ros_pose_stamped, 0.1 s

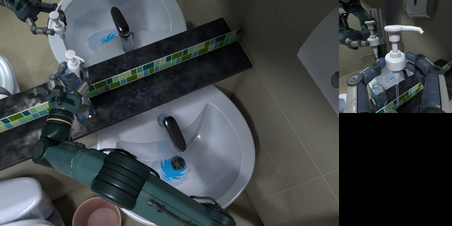R 602 -358 1189, 23 -97 -2, -97 -23 -2, 30, tips 0 -22 122, 10 22 123, -10 22 123. Camera 263 -39 1947, 8 -36 -93, -94 -34 5
pose: {position: {x: 0.6016, y: -0.3582, z: 1.1885}, orientation: {x: 0.556, y: -0.447, z: 0.553, w: 0.431}}
gripper: {position: 0.0296}
thumb: {thumb_x: 0.0000, thumb_y: -0.0221, thumb_z: 0.1219}
index: {index_x: 0.0097, index_y: 0.0217, index_z: 0.1228}
middle: {middle_x: -0.0097, middle_y: 0.0220, middle_z: 0.1228}

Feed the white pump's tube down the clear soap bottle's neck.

pose: {position: {x: 0.6201, y: -0.3406, z: 1.1843}, orientation: {x: 0.553, y: -0.441, z: 0.554, w: 0.439}}
gripper: {position: 0.0146}
thumb: {thumb_x: 0.0000, thumb_y: -0.0115, thumb_z: 0.1187}
index: {index_x: 0.0097, index_y: 0.0143, index_z: 0.1208}
middle: {middle_x: -0.0097, middle_y: 0.0146, middle_z: 0.1209}
